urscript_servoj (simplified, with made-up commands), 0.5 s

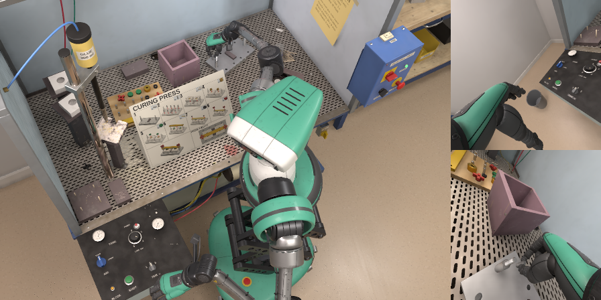R joints 112 121 -123 48 137 -49 -72, 103 -819 55, 3 -3 -100, 93 -36 4, 0, tips 15 35 124, 16 55 126, 6 46 63, -10 43 56, -22 42 51. L joints 12 55 18 137 56 -99 29, 410 314 254, 0 0 -100, -100 0 0, 96, tips 15 12 123, 21 -106 124, 4 -106 125, -13 -107 122, -28 -104 102. Torso joints 245. Base. Camera 366 724 1758, -12 -50 -86, -99 17 4
right: servoj([1.9599, 2.1078, -2.1481, 0.8385, 2.3908, -0.8570, -1.2518])
right: rq_move(255)
right: set_thumb([0.015, 0.035, 0.124])
right: set_index([0.016, 0.055, 0.126])
right: set_middle([0.006, 0.046, 0.063])
right: set_ring([-0.010, 0.043, 0.056])
right: set_little([-0.022, 0.042, 0.051])
left: servoj([0.2033, 0.9539, 0.3089, 2.3878, 0.9756, -1.7204, 0.5003])
left: rq_move(0)
left: set_thumb([0.015, 0.012, 0.123])
left: set_index([0.021, -0.106, 0.124])
left: set_middle([0.004, -0.106, 0.125])
left: set_ring([-0.013, -0.107, 0.122])
left: set_little([-0.028, -0.104, 0.102])
set_torso([0.245])
set_base([0.000, 0.000, 0.0000])

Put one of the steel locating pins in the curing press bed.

right: servoj([1.9816, 2.1039, -2.1678, 0.8236, 2.3924, -0.8567, -1.2626])
right: set_thumb([0.017, 0.047, 0.120])
right: set_index([0.018, 0.042, 0.121])
right: set_middle([0.006, 0.045, 0.063])
right: set_ring([-0.010, 0.044, 0.055])
set_base([0.000, 0.000, -0.0001])
